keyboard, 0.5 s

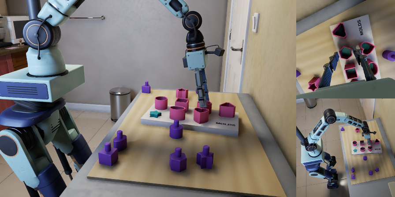R 203 310 886, 19 98 -6, -32 0 -95, 57. Base. Camera 1251, 0 33 95, 100 1 0

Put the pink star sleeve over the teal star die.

> a14 r32 w62 i1 q3 j3
